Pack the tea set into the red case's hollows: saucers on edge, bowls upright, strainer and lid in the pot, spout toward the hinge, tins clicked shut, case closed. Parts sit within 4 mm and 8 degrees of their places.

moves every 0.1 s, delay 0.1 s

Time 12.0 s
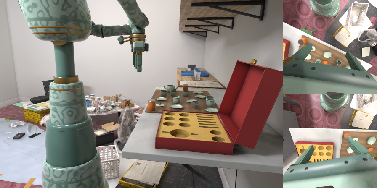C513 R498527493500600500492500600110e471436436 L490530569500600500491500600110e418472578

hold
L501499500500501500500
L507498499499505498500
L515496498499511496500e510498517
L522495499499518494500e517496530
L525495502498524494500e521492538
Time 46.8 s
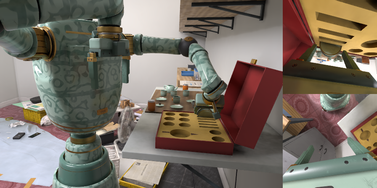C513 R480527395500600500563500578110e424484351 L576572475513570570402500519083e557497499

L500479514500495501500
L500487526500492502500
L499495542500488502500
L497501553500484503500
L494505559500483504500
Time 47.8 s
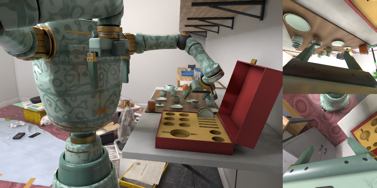C513 R480527395500600500563500578110e424484351 L570568519478571567403492476094e557493539

L511509552502474497500e488512534
L519509551503473497500
L521510551503473497500
L519511550502474497500e495515510
L514512546501475498500e497518505
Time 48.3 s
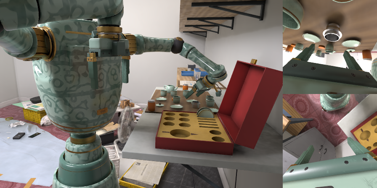C513 R480527395500600500563500578110e424484351 L577574550448570549430498428094e551501557

L509513539501477498500e500518499
L506510526501483499500
L504506515501489499500
L502502507500495499500
L501500502500499499500
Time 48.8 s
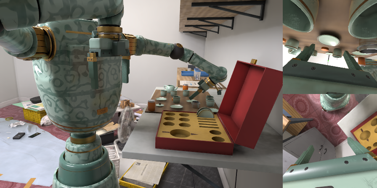C513 R480527395500600500563500578110e424484351 L580579566435570530458500409094e551507555

hold
hold
hold
hold
L500506502
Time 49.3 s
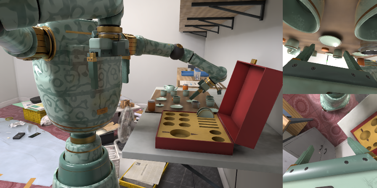C513 R480527395500600500563500578110e424484351 L581579566436571530458501409094e551507555

L500512504
L500513503e501514495
L500512502
L499510501
L500508500500500500469
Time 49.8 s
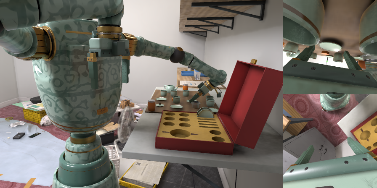C513 R480527395500600500563500578110e424484351 L581585567436571530458500409094e552513552

L500504500
hold
hold
L500499500
L501490497500499499500
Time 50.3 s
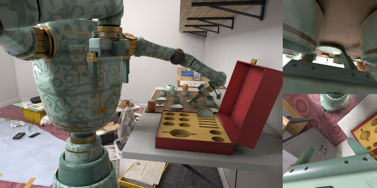C513 R480527395500600500563500578110e424484351 L581586567436570530458500409074e552514551

L502478491501497497500
L504468477502492491500
L506464463504487486500
L504468452505483484500
L501475445505481484500
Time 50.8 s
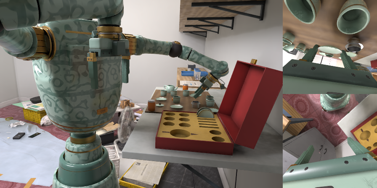C513 R480527395500600500563500578110e424484351 L584571552446581524476513404074e549501561

L500480442505482484500
L499482441505483483500
L497484440505484483500
L495485440505484483500
L495485442505483484500
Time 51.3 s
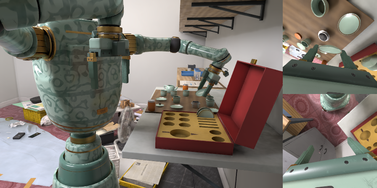C513 R480527395500600500563500578110e424484351 L583561520469593520514525404074e550496559

L495486446506481484500
L496489454508478485500
L498492462510477487500
L497495464510476489500e511484462
L494498462510475490500e509483458
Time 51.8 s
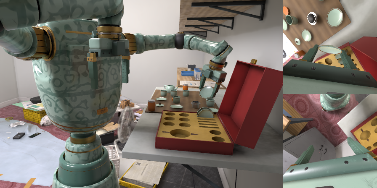C513 R480527395500600500563500578110e424484351 L582556495484595527557531424074e556489542

L488500456510474490500e508488450
L483504451510475490500e505492445
L483511457511478488500e501494444
L486516468513481486500e498500446
L494517480515485484500e495506453
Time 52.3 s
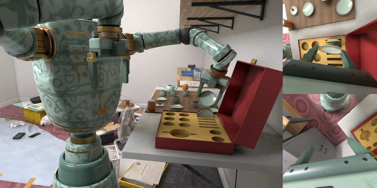C513 R480527395500600500563500578110e424484351 L575561472490590543590527464074e558485513

L500516490517489482500e494514457
L502513494517493481500e493517463
L501510496516495482500e492517468
L499506496512497486500e492511475
L498503497507499490500
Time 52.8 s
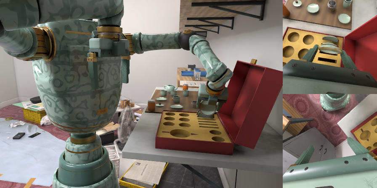C513 R480527395500600500563500578110e424484351 L575567468509573567598504482074e555493493

L498501499503500495500
hold
L500500500500500500500
hold
hold
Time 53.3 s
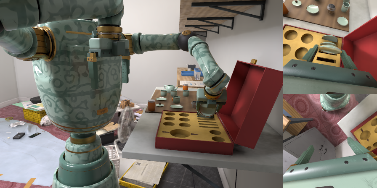C513 R480527395500600500563500578110e424484351 L575568467513571569598500482074e554493491

L499502502501500500500
L499506503502499500500
L500510502502499500500e499513498
L500513500e500517500
L499515500e500516500
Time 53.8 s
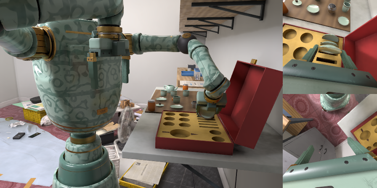C513 R480527395500600500563500578110e424484351 L575571468512569571599501483074e553496490

L499514499
L500511498
L500508499
L499504501
hold
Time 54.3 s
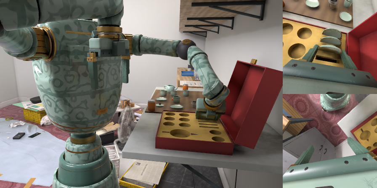C513 R480527395500600500563500578110e424484351 L575578468512569571599500483074e553503489

hold
hold
L500500500500500499510
L500500500500500499509
hold
hold
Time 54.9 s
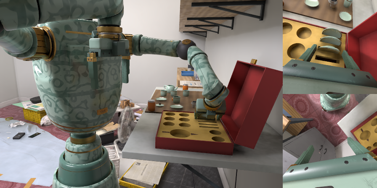C513 R480527395500600500563500578110e424484351 L575578467513569571599500483083e553503489

L499493501
L500483501
L500475501
L499472501
L501475506500503501500
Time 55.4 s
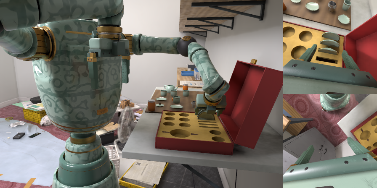C513 R480527395500600500563500578110e424484351 L575570468513569571599499483083e554495491

L503483515500506501500
L507490528499510501500
L510495541499514501500
L511499549498518502505
L512504552499522502500
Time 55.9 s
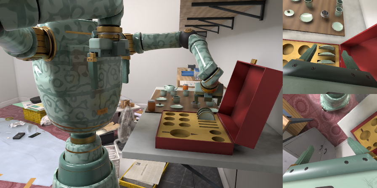C513 R480527395500600500563500578110e424484351 L578564482524571566593501464085e559490514

L515509549499525501506e500518572
L518514542499526501500
L522517537500526500500
L526519534501526498500
L528518532500525497500
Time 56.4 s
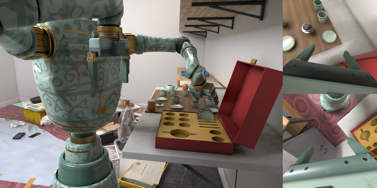C513 R480527395500600500563500578110e424484351 L588571506550573546566502425094e554501549

L526517530500524497500
L521513525500520497500
L514509518500514498500
L508505510500508499500
L503502504
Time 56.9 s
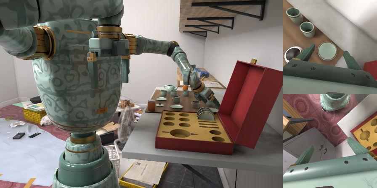C513 R480527395500600500563500578110e424484351 L599578520566571526536500407094e545503566

L501500501499501500500
hold
hold
hold
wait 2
L500501500
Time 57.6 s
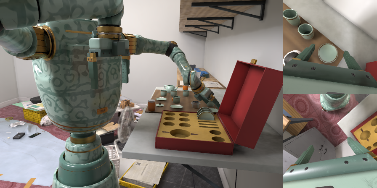C513 R480527395500600500563500578110e424484351 L599578520566571524534499406094e544503567

hold
L499500500
hold
hold
L501506501
L502512502501500500500
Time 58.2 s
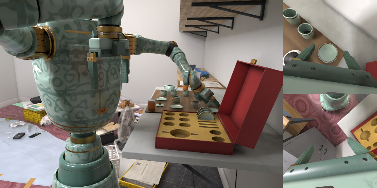C513 R480527395500600500563500578110e424484351 L600580520566571524534500406094e545503566

L501514502
L500513501
L500510500
L500507499500500500470
L499504500
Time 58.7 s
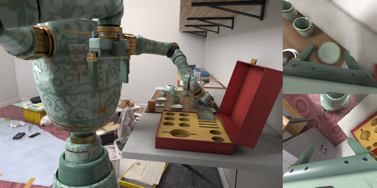C513 R480527395500600500563500578110e424484351 L600586520566571525534500406082e546505564

hold
hold
L499499500
L499490497501502501500
L499480492503504502500
L497476484507510504500
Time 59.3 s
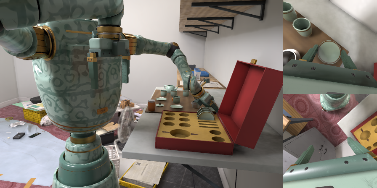C513 R480527395500600500563500578110e424484351 L600582519566571524531503405074e546504564

L496476477511515507500
L495474472514519508500
L493473472516521509500e508489489
L488473473515522510500e507487490
L483474474514523511500
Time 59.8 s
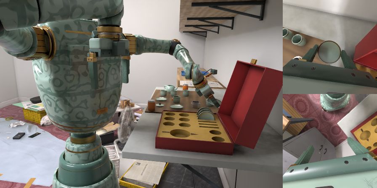C513 R480527395500600500563500578110e424484351 L596568504562576519493530405074e549499560

L479478476514523511500
L477482476514523511500
L480486476514522511500
L484490475515522512500
L488493472515522512500
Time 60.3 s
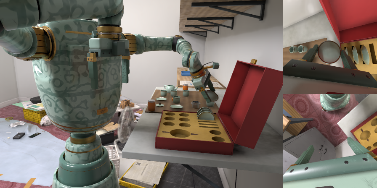C513 R480527395500600500563500578110e424484351 L586559492553583516451545425074e552495555

L491495468515521512500
L491496464515521512500
L489497462515521512500
L487499463516520513500
L485503467517519515500
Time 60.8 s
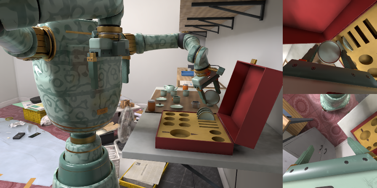C513 R480527395500600500563500578110e424484351 L580557471537589524415544471074e559490528

L486508474518516515500
L488512481519513515500
L490514489521511515500
L493515494522509514500
L495513496522508513500
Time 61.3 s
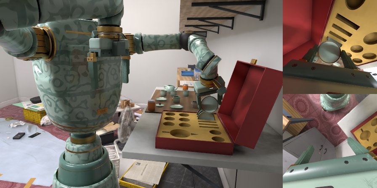C513 R480527395500600500563500578110e424484351 L575563462521585548402522504074e558492507

L496510497520507512500
L498506497515505509500
L499503498510503506500
hold
L499500500501501500500
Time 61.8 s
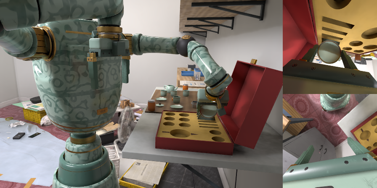C513 R480527395500600500563500578110e424484351 L574567460512571569401500517074e552499487

hold
L499499500500500500500
L500499500
hold
L500500501
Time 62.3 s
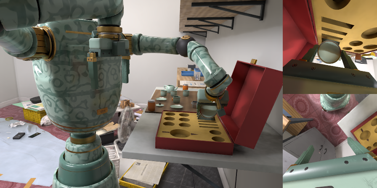C513 R480527395500600500563500578110e424484351 L574567460512571569402500517074e552499487

L500504501501500500500
L500508501
L500512501501501500500
L499514500
L499515499
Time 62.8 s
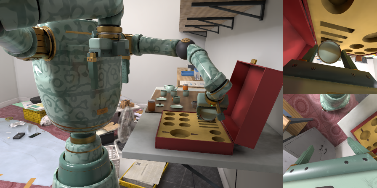C513 R480527395500600500563500578110e424484351 L574572460512570570402499518074e551502486

L499514498
L499511499
L500508500
L500504500
hold
